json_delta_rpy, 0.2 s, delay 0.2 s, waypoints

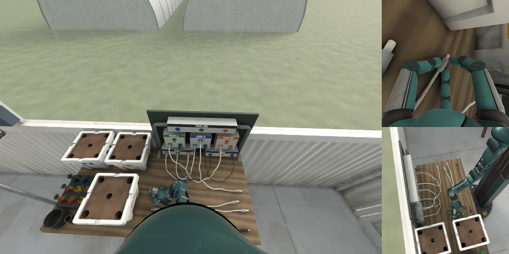R 393 197 780, 42 69 -59, 89 -19 40, 22, tips 0 -19 151, 18 10 152, -16 10 152. Base. Camera 107 -8 1695, 67 -7 -74, -10 -100 0

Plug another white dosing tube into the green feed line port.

{"arm": {"position": {"x": -1.1, "y": 0.1, "z": -3.5}, "rotation": {"roll": -0.4, "pitch": 0.4, "yaw": 0.0}, "grip": 0.01, "thumb": {"thumb_x": 0.0, "thumb_y": 22.8, "thumb_z": -5.9}, "index": {"index_x": 0.2, "index_y": 0.4, "index_z": 0.0}, "middle": {"middle_x": 19.7, "middle_y": -10.9, "middle_z": -9.0}}, "base": {"forward": 0.3, "left": 0.0, "turn_left": 0.0}}
